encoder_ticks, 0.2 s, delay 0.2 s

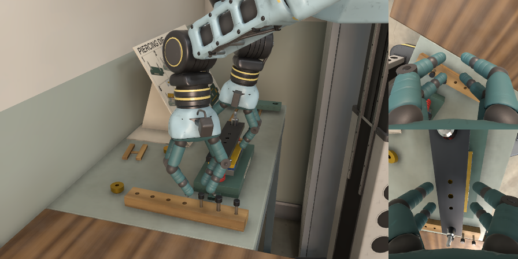R joints 60 -8 -101 87 -129 88 117, 310 123 915, 17 -5 -98, -95 27 -18, 57, tips 18 -37 131, 19 36 131, -19 36 131, -19 -37 131. L joints 87 70 -118 112 -110 72 62, 383 363 935, -5 20 -98, 97 24 0, 21, tips 19 19 131, 19 -18 131, -19 -18 131, -19 18 131. Torso joints 832. Base. Camera 376 906 1273, 2 -92 -40, -100 -2 -1
2732,1951,897,3038,582,3045,3379,57,18,-37,131,19,36,131,-19,36,131,-19,-37,131,3039,2846,703,3321,793,2872,2754,21,19,19,131,19,-18,131,-19,-18,131,-19,18,131,832,0,0,2048

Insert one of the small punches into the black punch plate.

2740,1975,942,3050,636,3047,3340,57,18,-37,131,19,37,131,-19,36,131,-19,-37,131,3039,2845,703,3321,793,2872,2754,21,19,18,131,19,-19,131,-19,-19,131,-19,19,131,832,0,0,2048
